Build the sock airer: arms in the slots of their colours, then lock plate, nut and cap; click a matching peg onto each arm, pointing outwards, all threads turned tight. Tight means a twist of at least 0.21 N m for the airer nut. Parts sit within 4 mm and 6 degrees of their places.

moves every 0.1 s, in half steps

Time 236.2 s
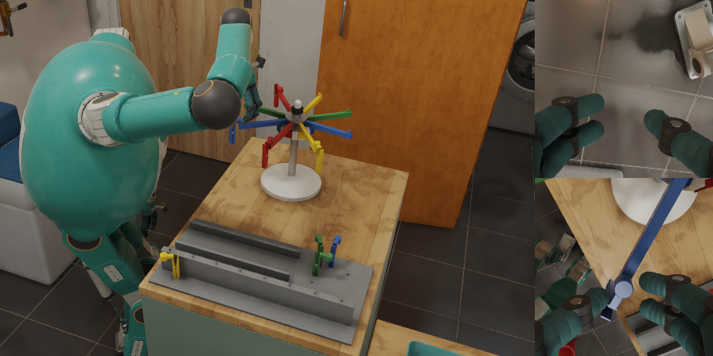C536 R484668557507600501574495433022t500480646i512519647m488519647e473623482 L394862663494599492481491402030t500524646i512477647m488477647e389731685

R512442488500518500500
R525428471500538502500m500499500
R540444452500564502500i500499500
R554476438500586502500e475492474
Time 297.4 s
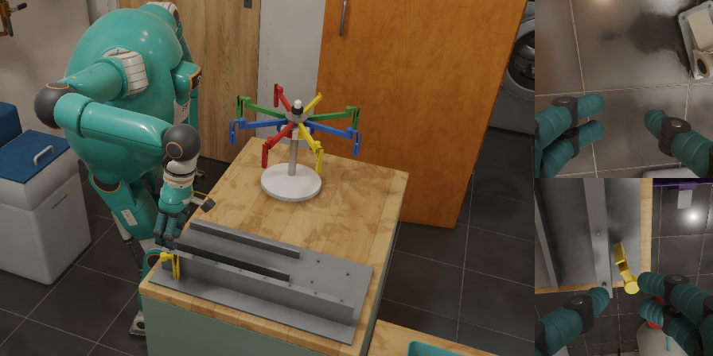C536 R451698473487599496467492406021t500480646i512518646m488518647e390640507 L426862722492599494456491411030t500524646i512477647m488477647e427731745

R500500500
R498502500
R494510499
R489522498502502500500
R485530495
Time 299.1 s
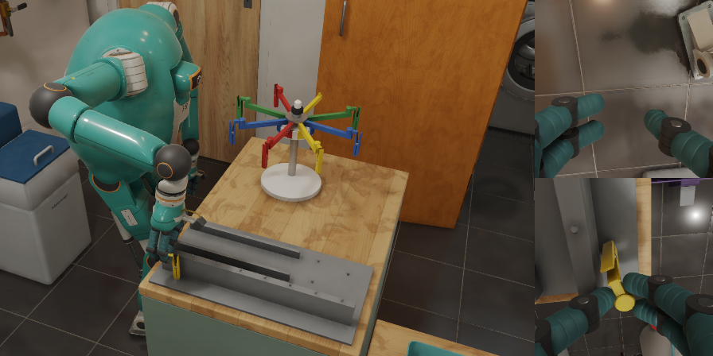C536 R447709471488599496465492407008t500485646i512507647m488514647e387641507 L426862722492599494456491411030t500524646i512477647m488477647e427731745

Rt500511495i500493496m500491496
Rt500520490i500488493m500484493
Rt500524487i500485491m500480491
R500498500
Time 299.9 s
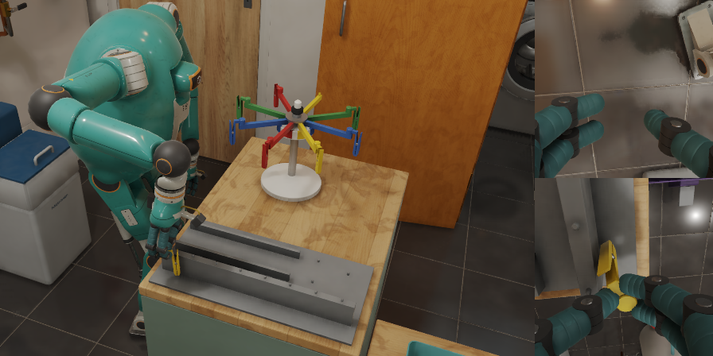C536 R447706471488599496465492407002t500488644i512504645m488512646e387642507 L426862722492599494456491411030t500524646i512477647m488477647e427731745

R496472499t500524487i500484491m500478489
R498458500
R500428500
R500400500i500483491m500477489
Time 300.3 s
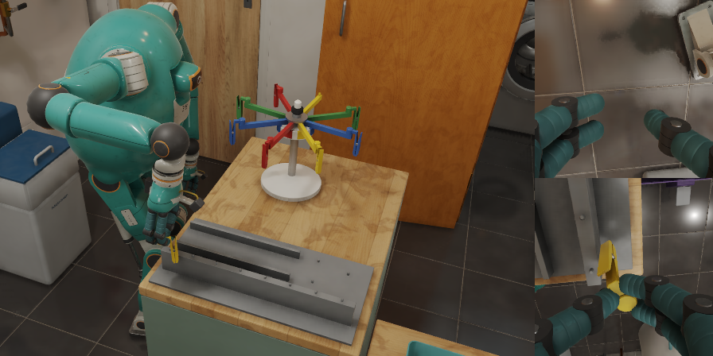C536 R446694471488599496465492407002t500489644i512504645m488512646e386641507 L426862722492599494456491411030t500524646i512477647m488477647e427731746

R500382500t500526485i500482490m500476488e516490497
R501382504496498501500t500528484i500480489m500474487e516484499
R514408524476496492500e487482508
R526438546454492484500e455482520
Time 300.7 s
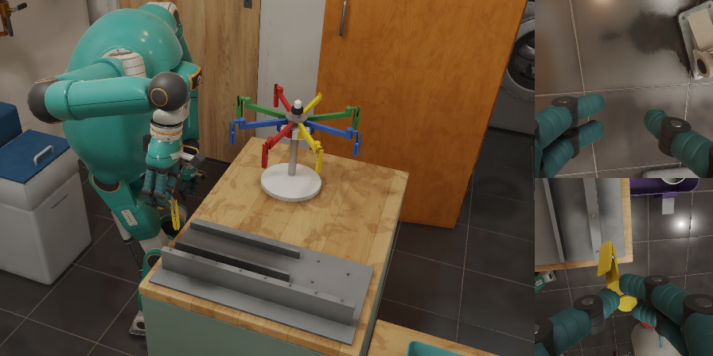C536 R449672474493599484466483408002t500489644i512504645m488512646e387638508 L426862722492599494456491411030t500524646i512477647m488477647e427731745

R538450568450488478500e451480523
R552454586458484479500
R562460597468480481500
R566466598477478482500
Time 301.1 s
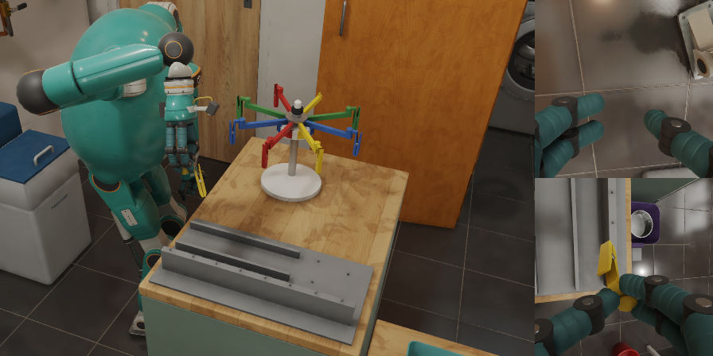C536 R460663492512589457473461412002t500489644i512504645m488512646e381635511 L426862722492599494456491411030t500524646i512477647m488477647e427731745

R566466598483478483500
R566468600489478484500
R568470600496478487500
R568470598498478488500
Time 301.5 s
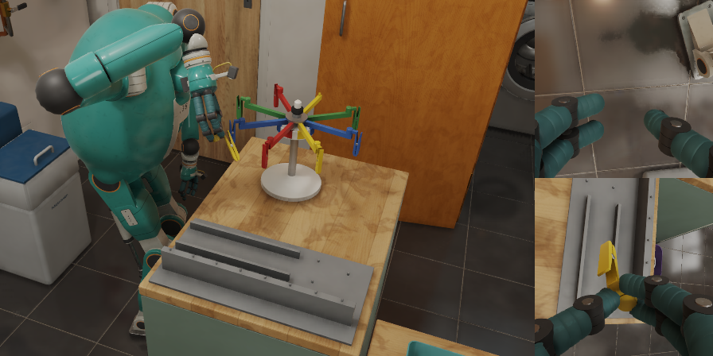C536 R474655514530584454483457411002t500489644i512504645m488512646e392633508 L426862722492599494456491411030t500524646i512477647m488477647e427731745

R568472598500476488500
R566474598504476489500t500527484i500481489m500473486
R566474598507476493500
R568476598507476495500e593478512
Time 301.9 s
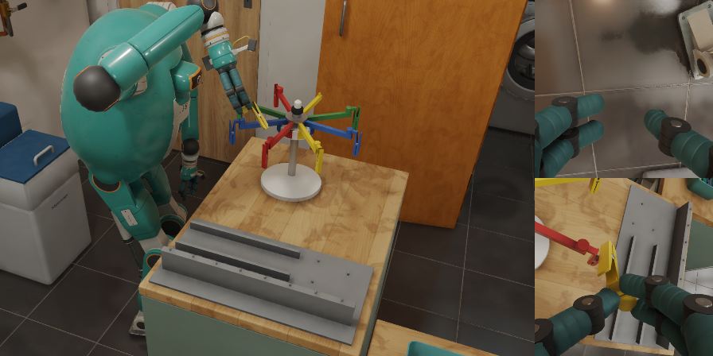C536 R488650536543582463496461408002t500489644i512504645m488512646e411630508 L426862722492599494456491411030t500524646i512477647m488477647e427731745

R570478597510476496500
R570478599510476498500
R570482599511476502500
R570484599509476507500
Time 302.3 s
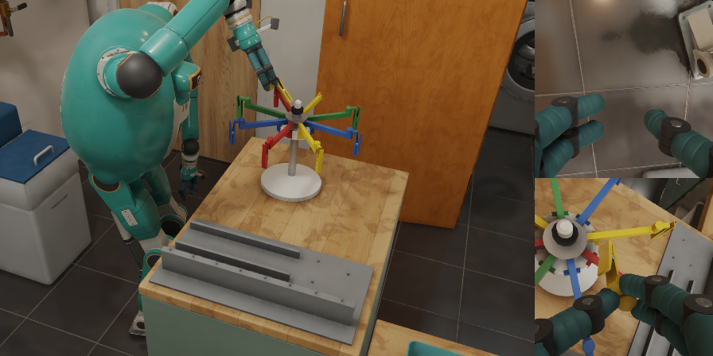C536 R502645558548585477512467406002t500489644i512504645m488512646e432625514 L426862722492599494456491411030t500524646i512477647m488477647e427731745

R570486599510476510500
R572490599508476513500e594480561
R572494601507478517500e594482573
R572498601504478522500e586472586
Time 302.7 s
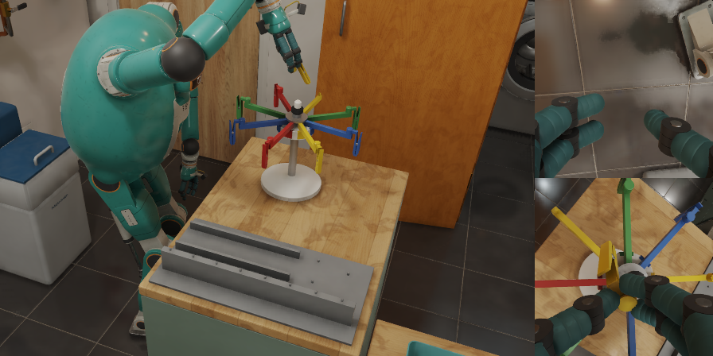C536 R517644581539591489532475409002t500489644i512504645m488512646e453621527 L426862722492599494456491411030t500524646i512477647m488477647e427731745

R572508601503478530500e578468600
R572518599500478536500e578472618
R564532586499482543500e573480629
R550542566498486547500e561492629
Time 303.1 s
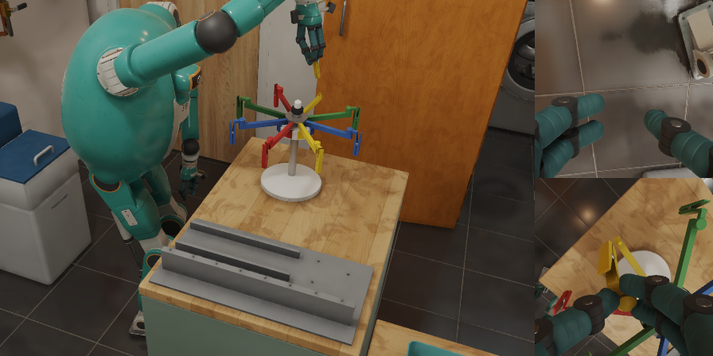C536 R530649600512599491550486415002t500489644i512504645m488512646e469615553 L426862722492599494456491411030t500524646i512477647m488477647e427731745

R534546541497492541500e547506607
R518534519497496527500e528510570
R507522505498498514500e514510534
hold
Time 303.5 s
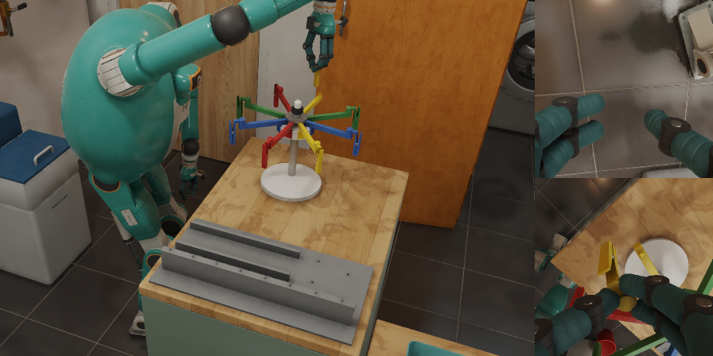C536 R533656605494599489555494417002t500489644i512504645m488512646e476617570 L426862722492599494456491411030t500524646i512477647m488477647e427731746

Ri500481490m500473485
hold
hold
R500500498500500490500
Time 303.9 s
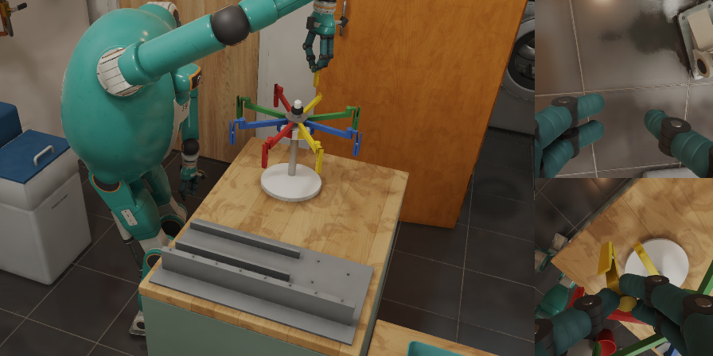C536 R533656604495599489555494417002t500489644i512504645m488512646e476617570 L426862722492599494456491411030t500524646i512477647m488477647e427731745

R499500496501500482500
R506498489498500486500
R516502485493498497500
R517514491493498509500
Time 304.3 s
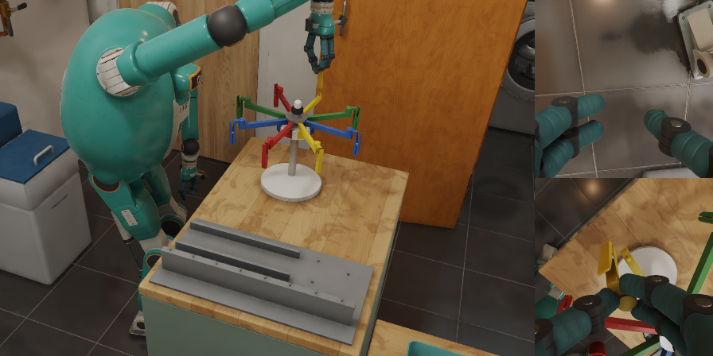C536 R535656602502599487555488417002t500489644i512504645m488512646e475616566 L426862722492599494456491411030t500524646i512477647m488477647e427731745

R510522496495500517500
R504522499496500513500e511506529
R500518500e502494512
R498508500500500500500
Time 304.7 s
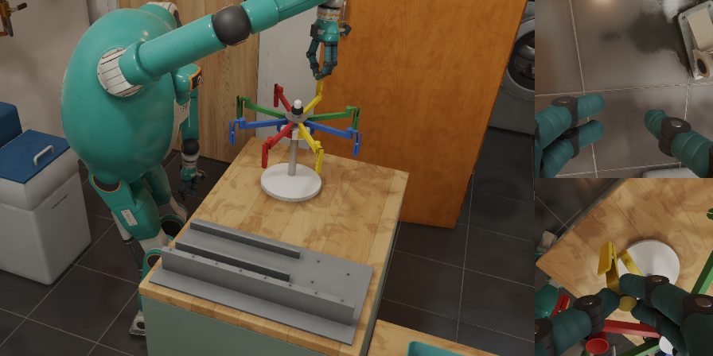C536 R536661602494599484556490418002t500489644i512504645m488512646e477618571 L426862722492599494456491411030t500524646i512477647m488477647e427731745

hold
hold
R502502500
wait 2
R502500500t500526485m500472485
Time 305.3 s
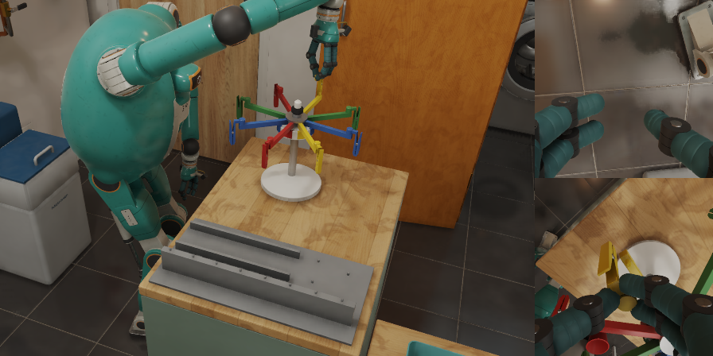C536 R536661602494599485556490417002t500489644i512504645m488512646e477618571 L426862722492599494456491411030t500524646i512477647m488477647e427731745

hold
hold
hold
R510512496
R517524495
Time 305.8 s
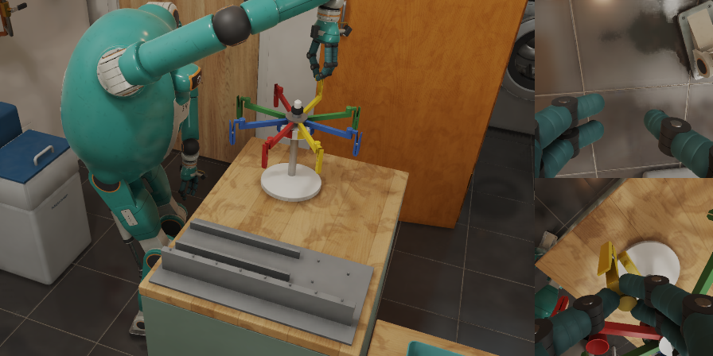C536 R537662602494599485556490417002t500489644i512504645m488512646e477618572 L426862722492599494456491411030t500524646i512477647m488477647e427731745

R513532496502500500500
R504530499
R500526498
R500522500
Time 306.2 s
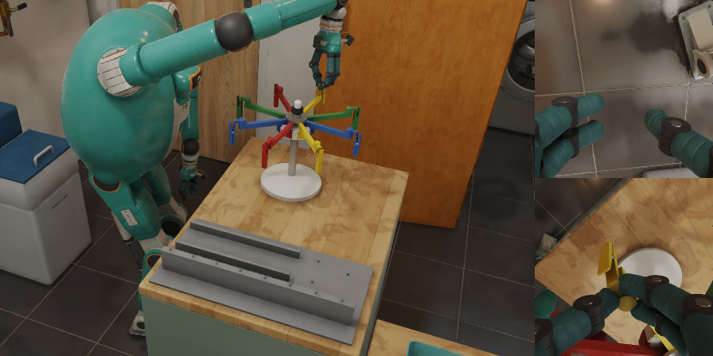C536 R538668601494599486556491417002t500489644i512504645m488512646e479621570 L426862722492599494456491411030t500524646i512477647m488477647e427731745

R500518500
R500514500
R500510498
R500508498i500482490m500472484
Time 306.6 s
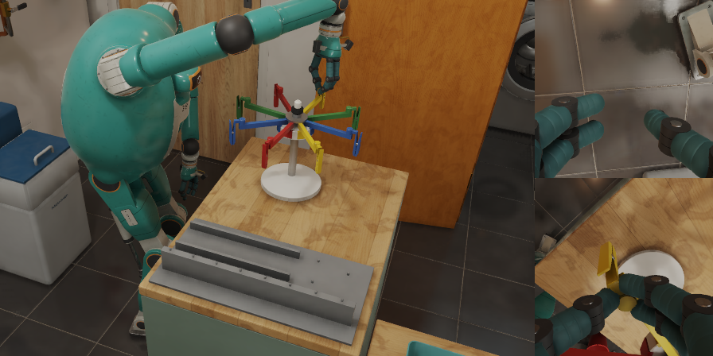C536 R538671601495599486556491417002t500489644i512504645m488512646e479622569 L426862722492599494456491411030t500524646i512477647m488477647e427731745

hold
hold
hold
R500510498
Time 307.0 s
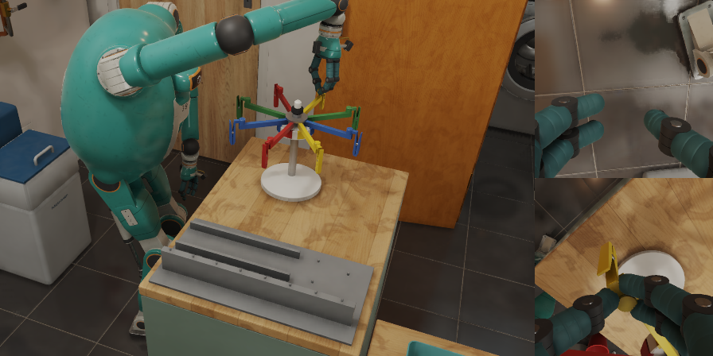C536 R538671601495599486556491417002t500489644i512504645m488512646e479623569 L426862722492599494456491411030t500524646i512477647m488477647e427731745

R500516498500502500500
R500518498
R501520496
R501522496
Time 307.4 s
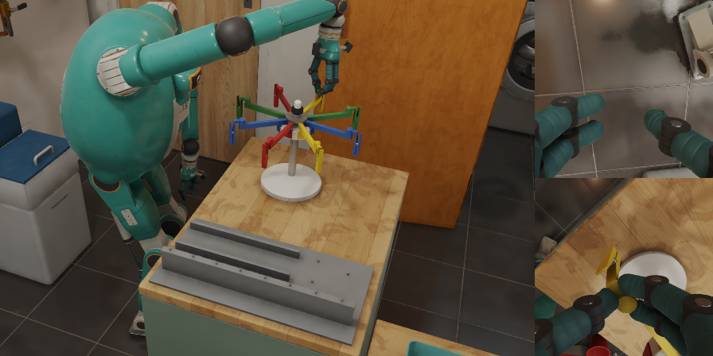C536 R538673601495599486555491417001t500489644i512504645m488511645e479623568 L426862722492599494456491411030t500524646i512477647m488477647e427731745

R501522496
hold
R502520498t500528483i500481489m500477489
hold
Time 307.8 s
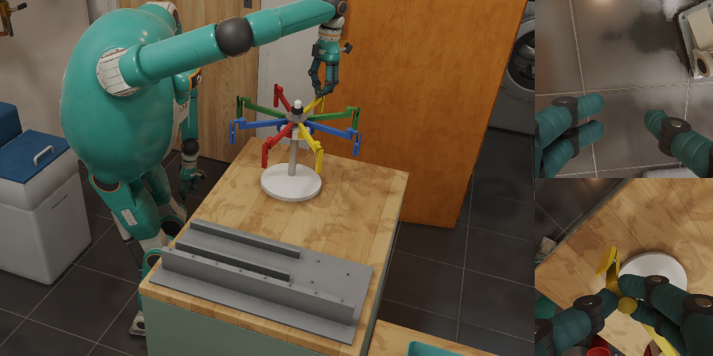C536 R538674601495599486555491417001t500489644i512503644m488511645e479624568 L425862723492599494456491411030t500524646i512477647m488477647e427731745

hold
R501512496
R501504496
R502498498
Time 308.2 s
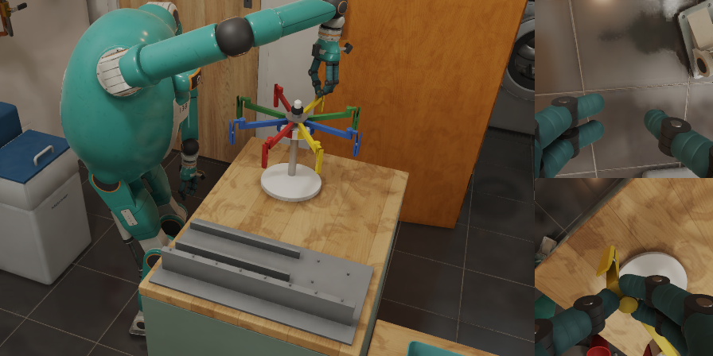C536 R538673601495599486555491417001t500489643i512504644m488512646e479624568 L425862722492599494456491411030t500524646i512477647m488477647e427731745

R500492498
hold
hold
hold
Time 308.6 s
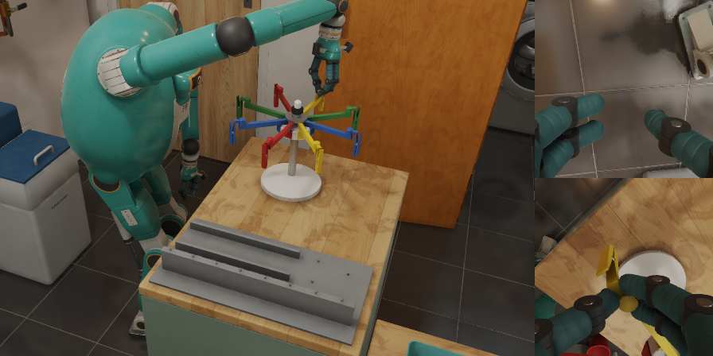C536 R538672601495599486555491417001t500490643i512504644m488512646e479623568 L426862722492599494456491411030t500524646i512477647m488477647e427731746

hold
R500500498506510497500
R500502498511518494500
R498502498510512496500
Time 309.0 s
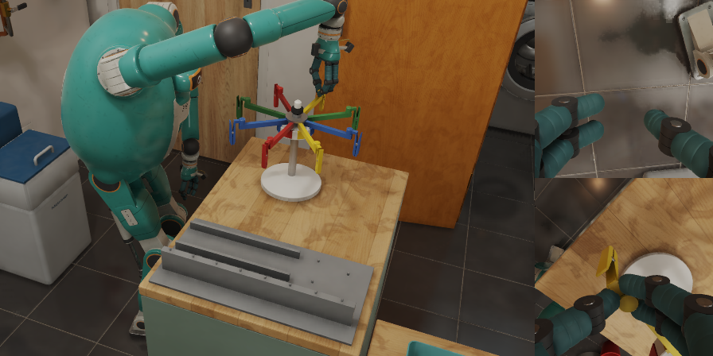C536 R538672601497600491548494412001t500490643i512504644m488512646e478623565 L426862722492599494456491411030t500524646i512477647m488477647e427731746

R498502500504504499500m500475487
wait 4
R500502500t500521489i500485492m500480491
Rt500507497i500495498m500493498
Rt500499500i500501500m500501500
Rt500498500i500502500m500502500
